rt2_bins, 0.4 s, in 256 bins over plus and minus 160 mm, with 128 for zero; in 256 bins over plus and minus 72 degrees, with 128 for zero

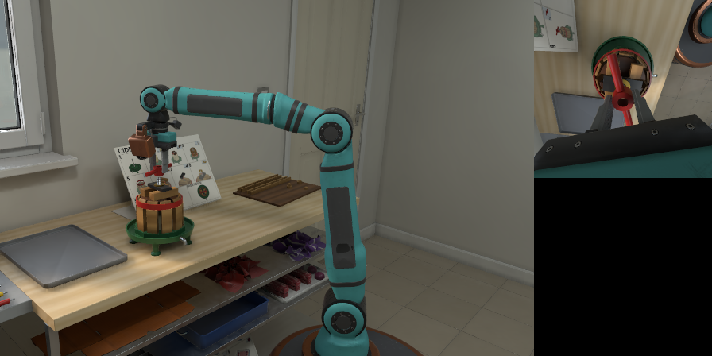R 571 374 262, 0 0 -100, -89 -45 0, 34. Base. Camera -733 1117 671, 70 -66 -28, -68 -74 4

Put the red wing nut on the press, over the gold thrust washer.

0 128 127 128 128 128 128 254 128 128 128
